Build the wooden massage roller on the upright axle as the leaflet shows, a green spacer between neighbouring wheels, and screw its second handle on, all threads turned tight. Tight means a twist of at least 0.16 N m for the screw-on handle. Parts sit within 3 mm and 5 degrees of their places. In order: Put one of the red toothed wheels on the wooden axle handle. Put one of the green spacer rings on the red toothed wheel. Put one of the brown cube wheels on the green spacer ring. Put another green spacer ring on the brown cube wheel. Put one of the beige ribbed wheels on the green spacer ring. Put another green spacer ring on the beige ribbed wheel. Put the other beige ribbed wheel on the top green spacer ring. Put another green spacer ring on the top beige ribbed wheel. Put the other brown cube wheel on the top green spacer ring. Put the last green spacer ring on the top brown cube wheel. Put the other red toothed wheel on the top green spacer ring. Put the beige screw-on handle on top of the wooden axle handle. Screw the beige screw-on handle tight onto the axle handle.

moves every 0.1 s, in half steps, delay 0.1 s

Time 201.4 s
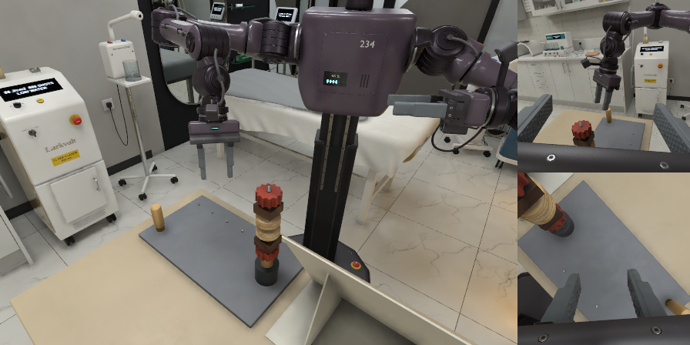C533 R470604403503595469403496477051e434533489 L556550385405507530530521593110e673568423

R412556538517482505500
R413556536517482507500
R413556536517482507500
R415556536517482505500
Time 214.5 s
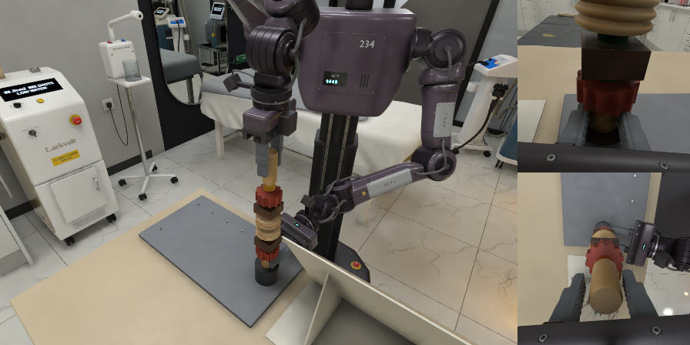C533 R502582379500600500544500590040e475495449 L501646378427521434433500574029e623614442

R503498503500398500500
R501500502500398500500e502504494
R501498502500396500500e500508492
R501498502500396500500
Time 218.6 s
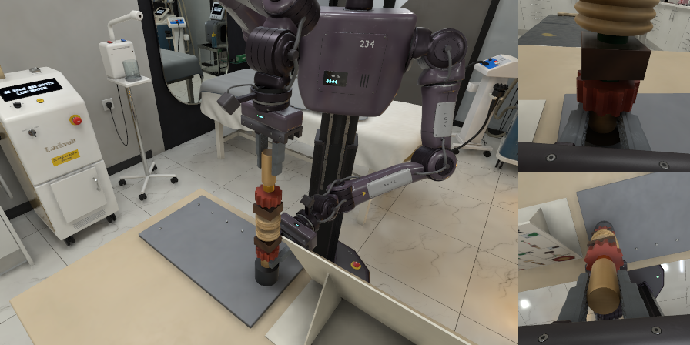C533 R502582379500600500440500580029e471499448 L501646378427521434433500574029e623614442

R503498503500606500500e504504493
R503498503500606500500e506502493
R501498502500606500500e504504493
R503498503500606500500e505500495
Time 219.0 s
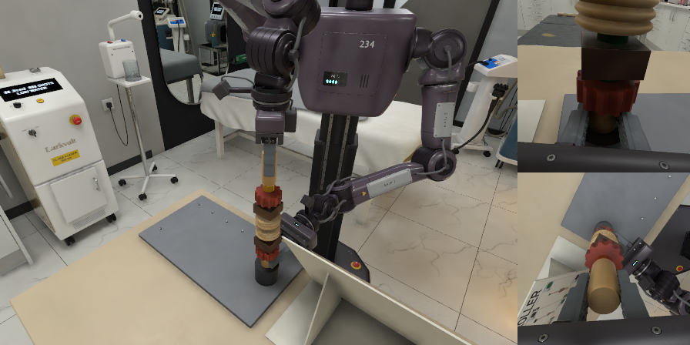C533 R502582379500600500517500599029e471499447 L501646378427521434433500574029e623614442

R503498503500606500500e504504495
R503498503500606500500e505500495
R501498502500608500500
R503498503500606500500e504502495
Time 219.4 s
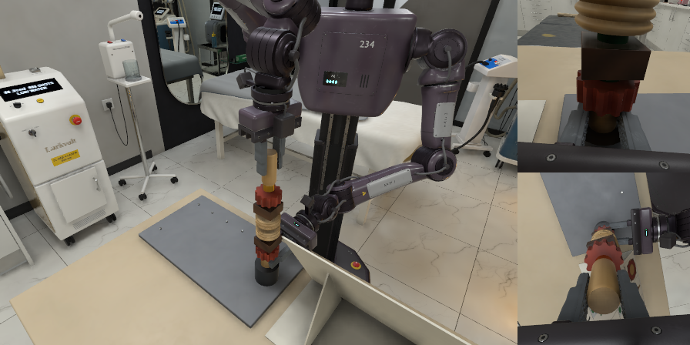C533 R502582379500600500584500555029e471499447 L501646378427521434433500574029e623614442

R501500502500606500500
R503498503500606500500e502504494
R501498502500602500511e505500495
R503498503500584500500
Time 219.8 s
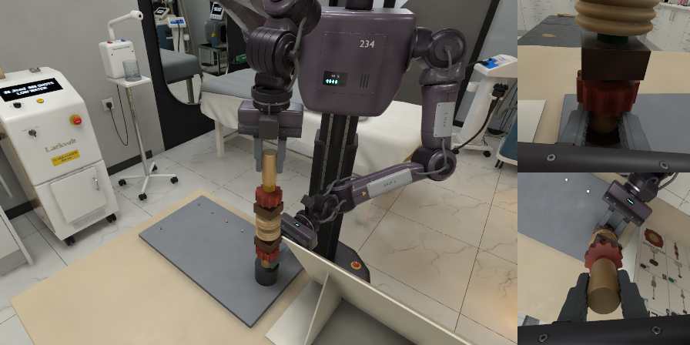C533 R502583379500600500597500477029e471500447 L501646378427521434433500574029e623614442

R503498503500556500500
R501498502500504500500
R501498502500454500500e510492501
R503498503500420500500
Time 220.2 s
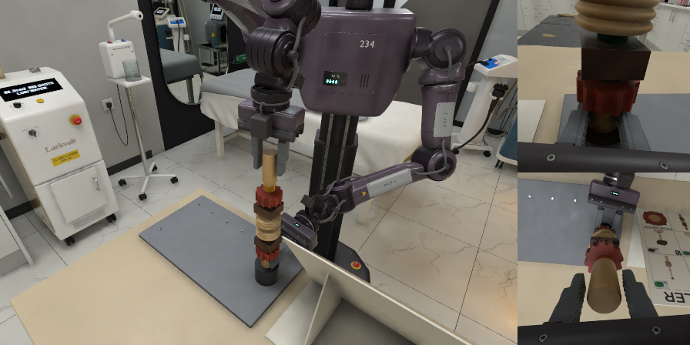C533 R502583379500600500589500455040e470501446 L501646378428521434433500574029e623614442

R503498503500402500500e517482505
R503498503500394500500
R503498503498394499500
R503498503498394499500
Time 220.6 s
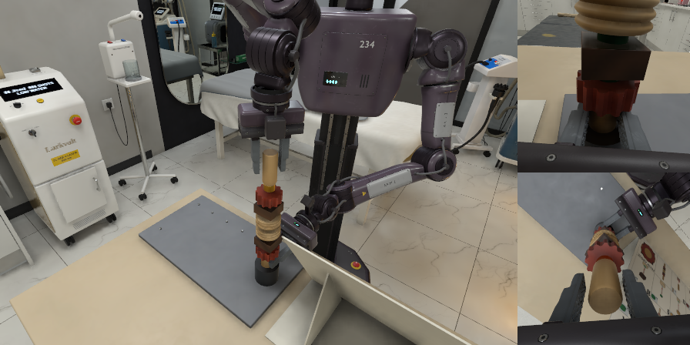C533 R502583379500600500596500529040e473497448 L501646378428521434433500574029e623614442

R503498503500392500500e511494497
R503498503500392500500e506502493
R503500503500394500500e502506492
R501498502500394500500
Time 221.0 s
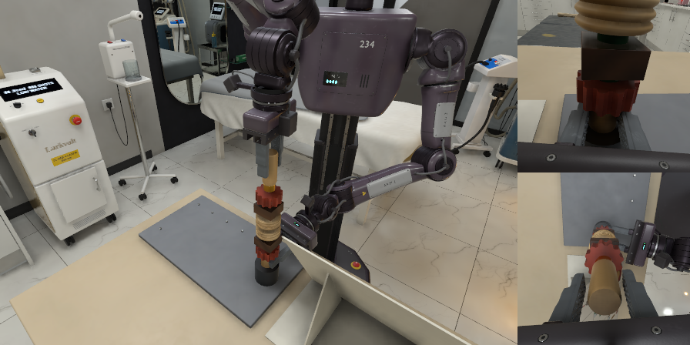C533 R502583379500600500544500590040e474495449 L501646378428521434433500574029e623614442

R501498502498394499500e502502494
R503498503498392501500e500504494
R501498502499392502500e504504495
R503498503500394500500e504504495
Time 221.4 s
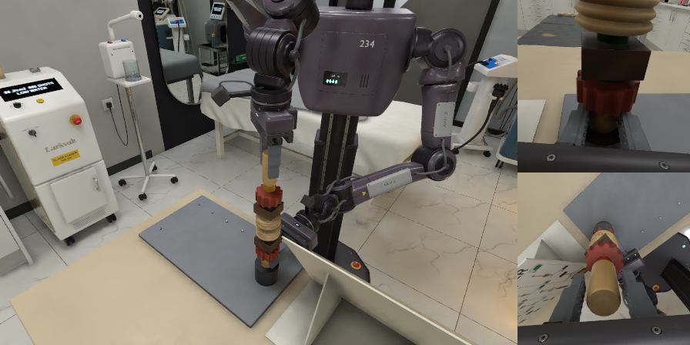C533 R502583379500600500463500593040e474495449 L501646378428521434433500574029e623614442

R503498503500394500500
R503498503500394500500e504502495
R503498503500392500500e500506494
R501498502500392500500e502504494
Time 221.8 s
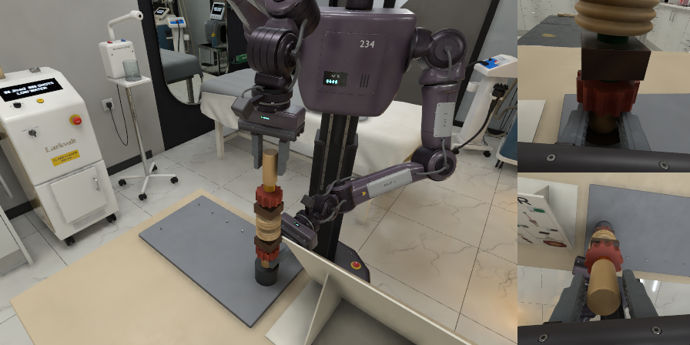C533 R502583379500600500407500537040e475495449 L501646378427521434433500574029e623614442

R501498502500394500500e502504494
R503498503500394500500
R503498503498394499500e503502497
R503498503498394499500e499506496
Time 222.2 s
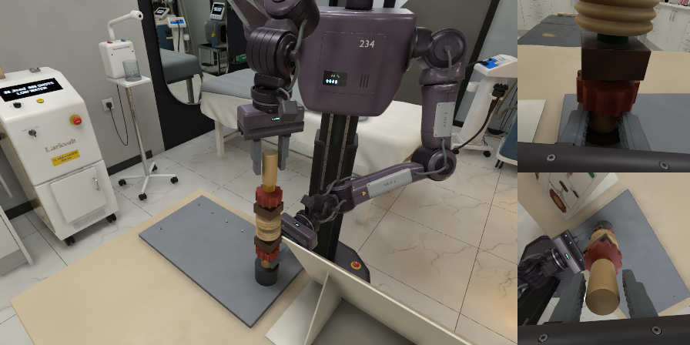C533 R502583379500600500410500456040e475494449 L501646378428521434433500574029e623614442

R501500502500392500500e502504492
R503498503500392500500e504504493
R503498503500394500500e505502495
R503498503500394500500e504502495
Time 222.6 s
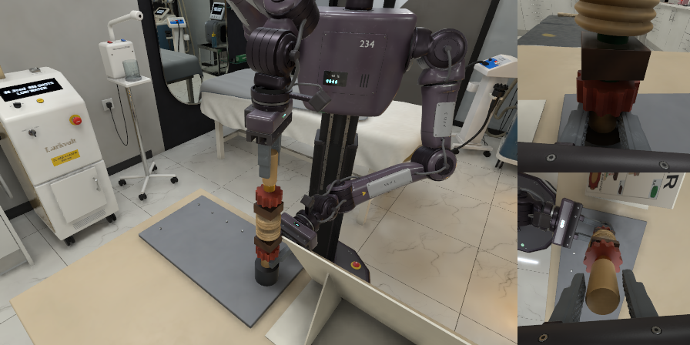C533 R502583379500600500471500404040e474495449 L501646378428521434433500574029e623614442

R503498503500396500480
R501498502500416500500
R501498502500440500500
R503498503500468500500
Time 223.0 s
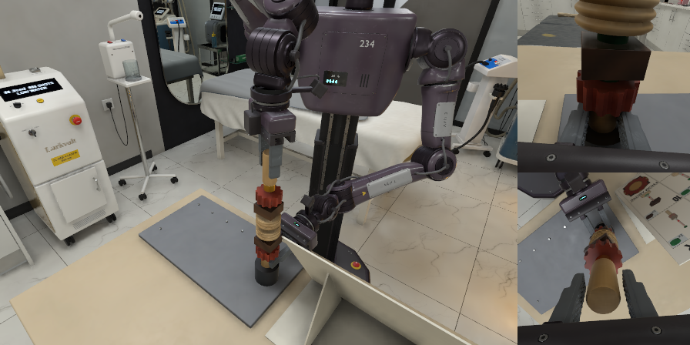C533 R502583379500600500540500408040e476493450 L501646378428521434433500574029e623614442

hold
hold
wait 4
R503498505
hold
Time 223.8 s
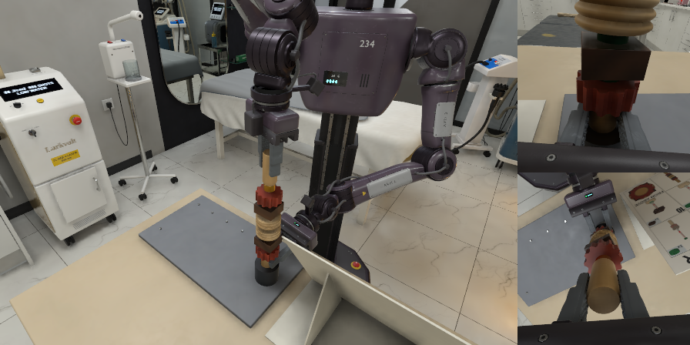C533 R502583379500600500547500412029e476492450 L501646378427521434433500574029e623614442

hold
hold
R503498503500528500500
R503498503500558500500
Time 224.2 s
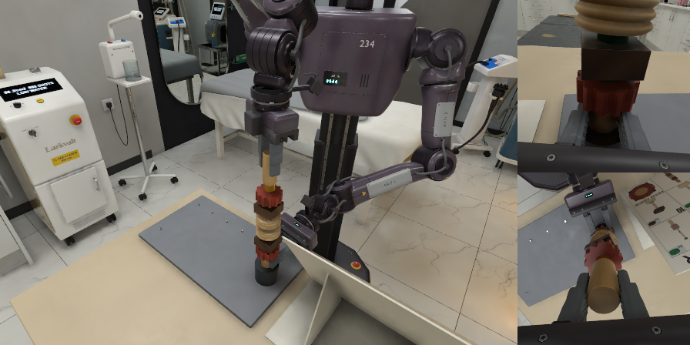C533 R502583379500600500545500411029e476492450 L501646378427521434433500574029e623614442

R501498502500582500500
R501498502500598500500
R501500502500606500500
R503500503500608500500
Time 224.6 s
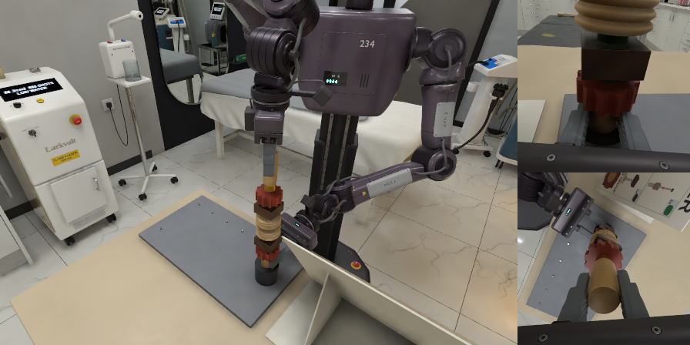C533 R502583379500600500480500402029e473496449 L501646378427521434433500574029e623614442

R503498503500608500500e497514489
R503498503502608501500e504506493
R503498503500608500500e506504493
R503498503500608500500e504504493
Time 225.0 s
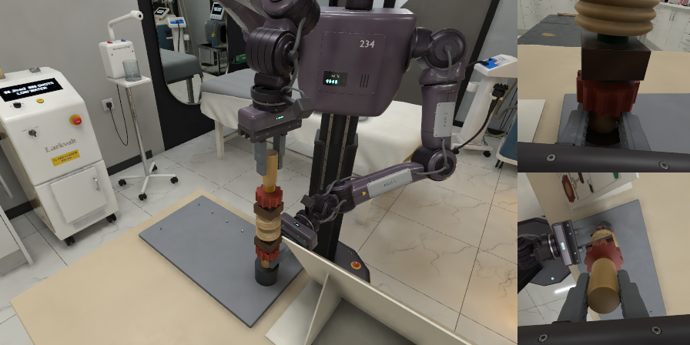C533 R502583379500600500414500449029e471499447 L501646378427521435433500574029e623614442

R501498502500606500500e508500494
R501498502502606501500
R503498503502608501500e506502493
R503500503500608500500e507496496
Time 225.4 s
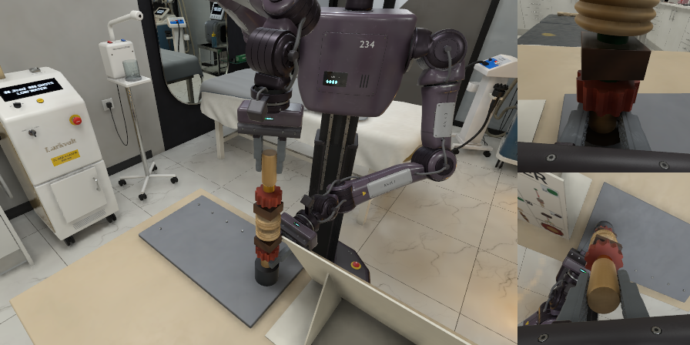C533 R502583379500600500404500529029e471500447 L501646378428521435433500574029e623614442

R503498505500608500500e505498495
R503498505500608500500e504504493
R501498502500608500500e506504493
R501500502502608501500e504504493
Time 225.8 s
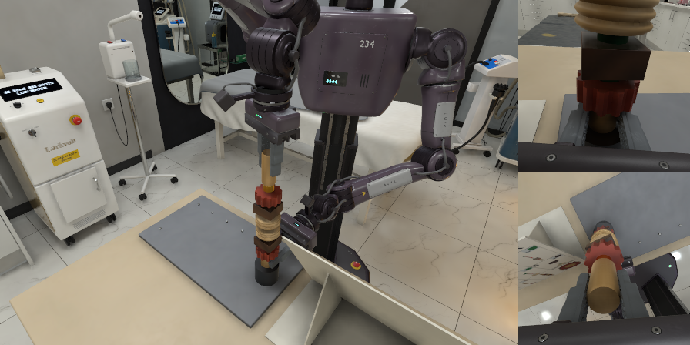C533 R502583380500600500457500590029e471499448 L501646378427521434433501574029e623614442

R503498503502608501500e504502493
R503498503500608500500e507498496
R503500503500606500500e505502495
R503498503500606500500e504504493
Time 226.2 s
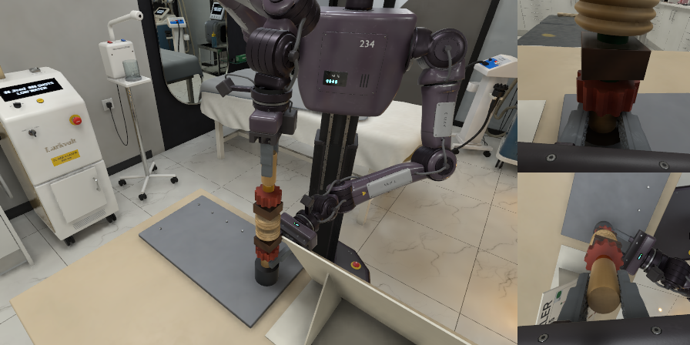C533 R502583379500600500537500593029e471499448 L501646378427521434433501574029e623614442

R501498502500608500500e502504494
R501500502500608500500e505500495
R503500503500608500500e504504495
R503498505500608500500e505502495
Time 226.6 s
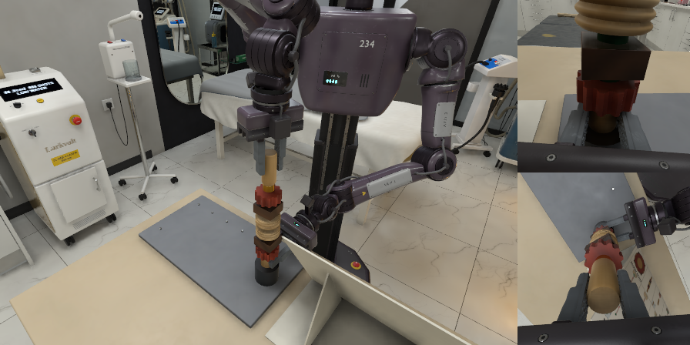C533 R502583379500600500594500535029e471499447 L501646378427521434433501574029e623614442

R501498502500608500500
R503498503500604500511e497514489
R503500503500584500500
R503498503500556500500
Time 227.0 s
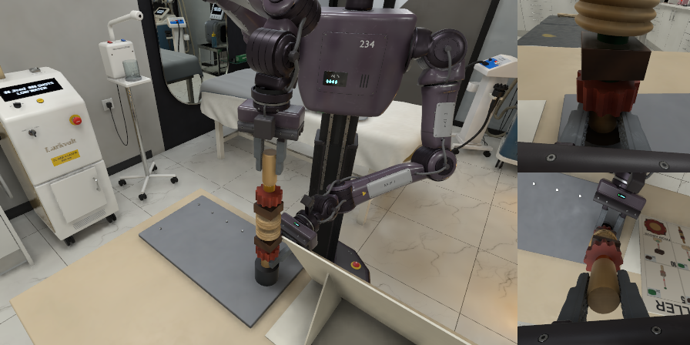C533 R502583379500600500591500458029e470501447 L501646378427521434433500574029e623614442

R501498502500506500500
R503498503500454500500
R503498503500420500500e516484502
R503498503500400500500
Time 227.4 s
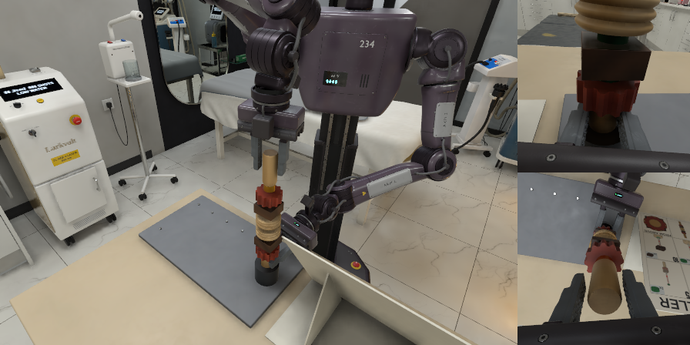C533 R502583379500600500594500466040e469502446 L501646378428521434433500574029e623614442

R503498503500394500500
R503498503500392500500e520480504
R503498503500392500500
R501498502500392500500e512490501
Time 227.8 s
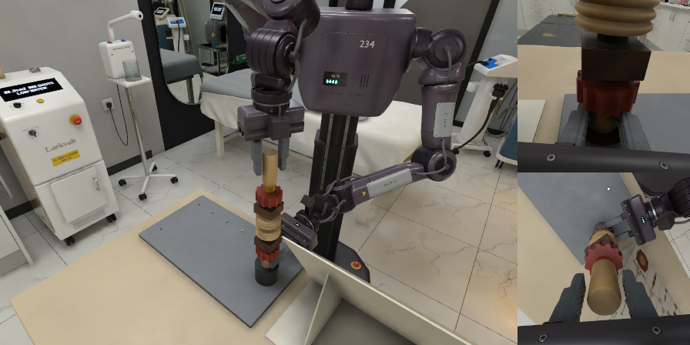C533 R502583379500600500589500546040e473497448 L501646378428521434433500574029e623614442

R501498502498392499500
R501498502498394499500e503500497
R503498503499394502500e500508492
R503500503499392502500
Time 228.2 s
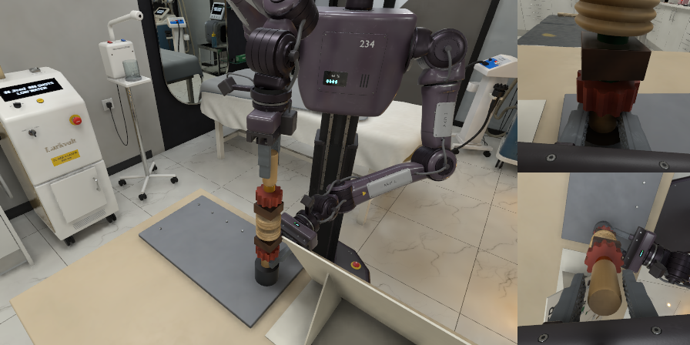C533 R502583380500600500527500596040e474495449 L501646378428521434433500574029e623614442

R503498503500392500500e504502495
R503496503500394500500
R501498502500394500500e504504495
R503498503500392500500e500508494
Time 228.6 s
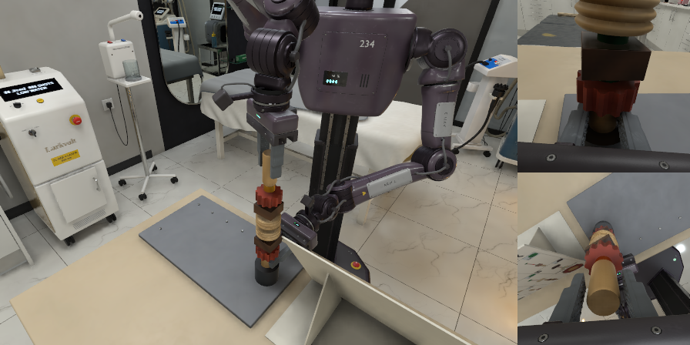C533 R502583379500600500447500585040e475494449 L501646378428521434433500574029e623614442

R501500502500392500500
R501498502498392499500e504502495
R503498503498392499500e496510493
R503498503500394500500e502506492
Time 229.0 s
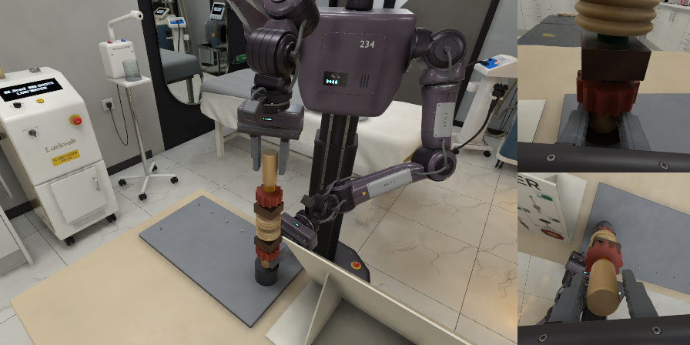C533 R502583379500600500402500518040e474495449 L501646378427521434433500574029e623614442

R503498503500392500500e504504493
R503498503500392500500e504502495
R501498502500394500500e504502495
R501498502500392500500e504502495
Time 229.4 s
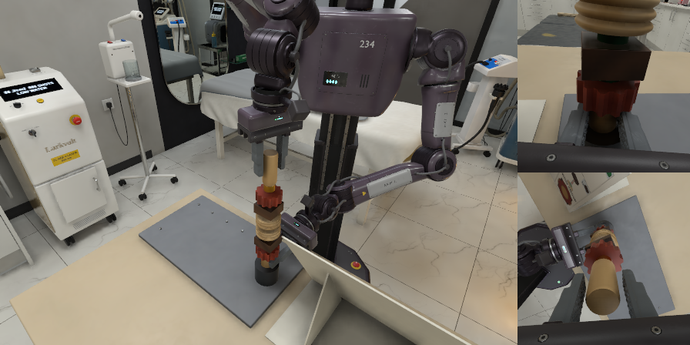C533 R502583380500600500420500440040e474495449 L501646378428521434433500574029e623614442

R503498503500392500500e505500497
R503498503498394499500e502504494
R503498503498394499500
R503500503500396500480
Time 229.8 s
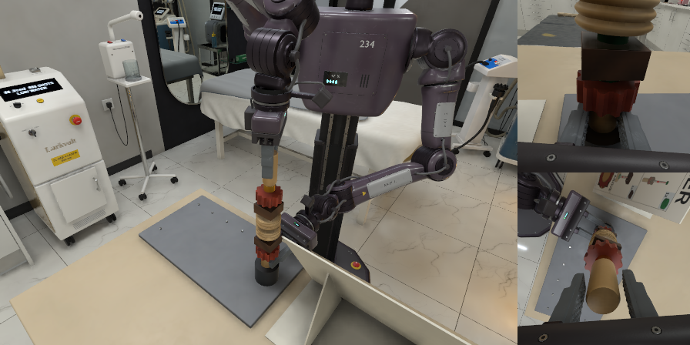C533 R502583379500600500490500400040e474495449 L501646378428521434433500574029e623614442

R503498503500414500500
R501498502500440500500
R501498502500468500500
hold
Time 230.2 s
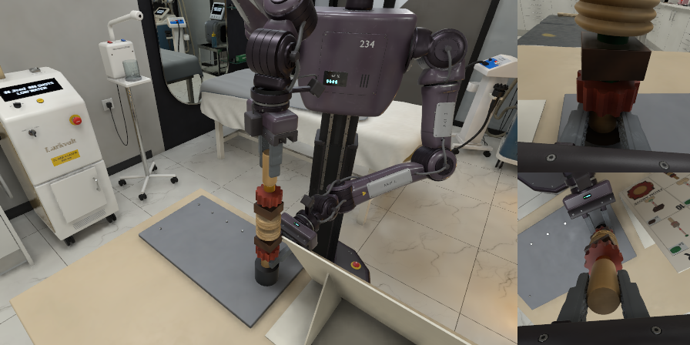C533 R502583380501600500546500411029e477492450 L501646378428521434433500574029e623614442

hold
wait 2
R503498503499528502500
R503498503499558502500
R501498502500582500500
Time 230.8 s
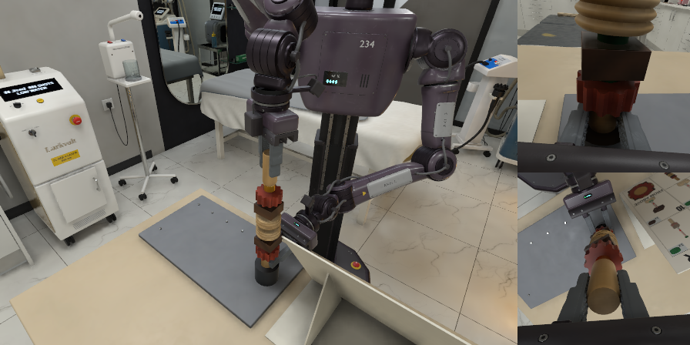C533 R502583379500600500540500408029e477492450 L501646378427521434433500574029e623614442

R501498502500600500500
R501498502500606500500
R501498502499608502500
R501498502499608502500
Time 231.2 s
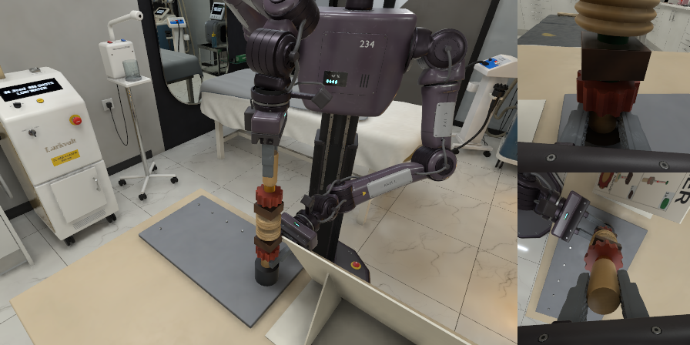C533 R502583379501600500470500405029e472497448 L501646378427521434433500574029e623614442

R503498503500608500500e500508492
R503498503500608500500
R503498503500606500500e507500496
R501498502500606500500
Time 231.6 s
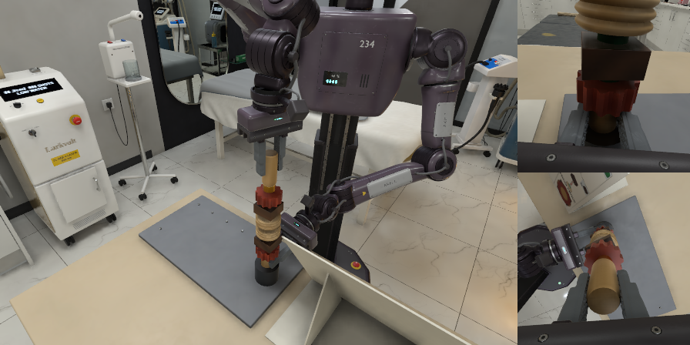C533 R502583379500600500409500458029e470500447 L501646378427521435433500574029e623614442

R503498503500608500500e506500493
R501498502500608500500e508498494
R503498503500608500500e505500495
R503498503500608500500e504504493
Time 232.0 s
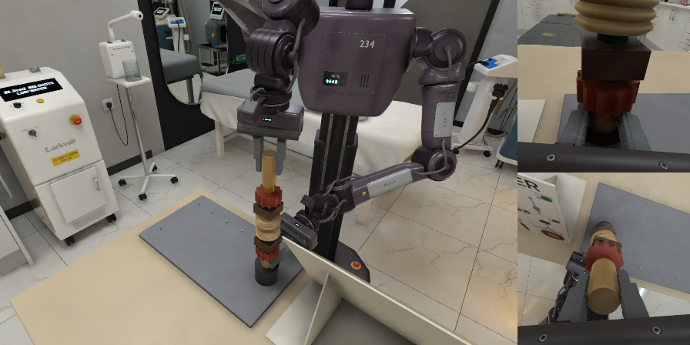C533 R502583379500600500408500539029e471500447 L501646378427521435433500574029e623614442

R503498503502608501500e506502493
R501498502502608501500e507498496
R503498503500606500500e505502495
R503498505500606500500e504502495
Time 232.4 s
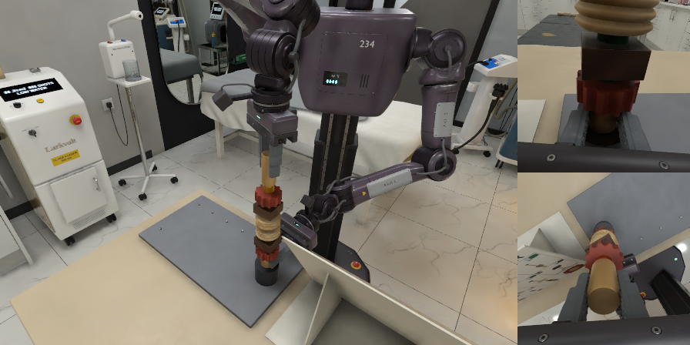C533 R502583379500600500467500594029e471499447 L501646378428521435433500574029e623614442

R503498505500608500500e502504492
R501498502500608500500e504504493
R501498502502608501500e506504493
R503498503500608500500e507500496
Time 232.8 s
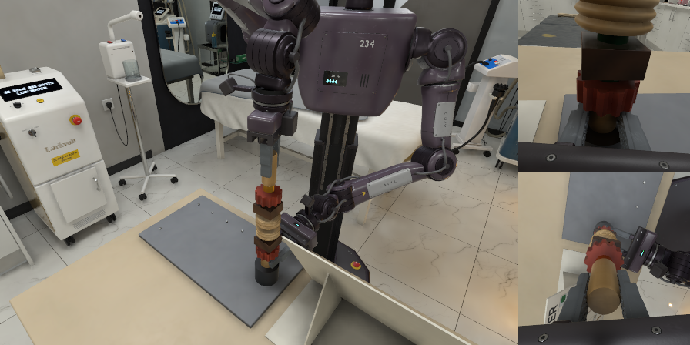C533 R502583380500600500547500588029e471500447 L501646378427521434433501574029e623614442

R503498503500608500500e504502495
R503498503500608500500e506502493
R501498502500608500500e502506492
R503498503500608500500
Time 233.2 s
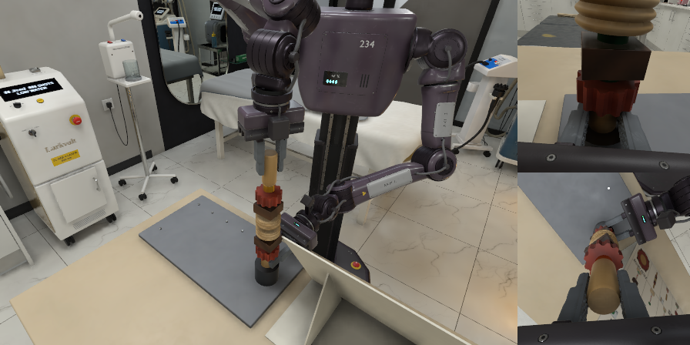C533 R502583379500600500597500525029e471500447 L501646378427521434433501574029e623614442

R501498502500604500511e500506494
R501498502500584500500
R503498505500556500500
R503498503500506500500
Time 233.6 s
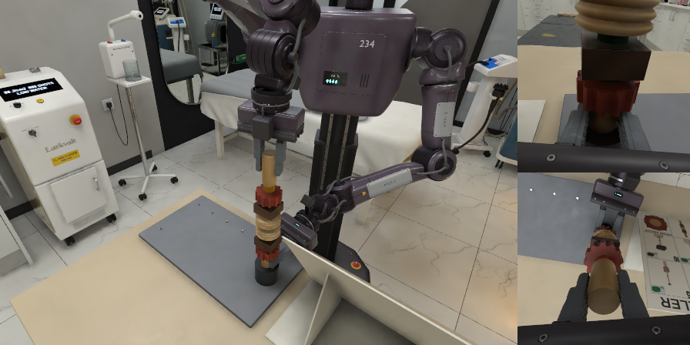C533 R502583379500600500588500452034e470501447 L501646378427521434433500574029e623614442

R501498502500456500500
R503498503500422500500e516486502
R503498503500404500500
R503498503500396500500
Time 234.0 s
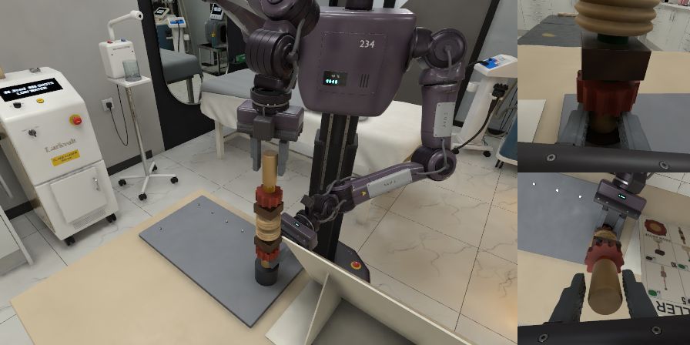C533 R502583380500600500597500474040e470500447 L501646378428521434433500574029e623614442

R503498503500394500500e520478504
R503498503498396499500
R501498502498396499500e508494500
R501500502499396502500
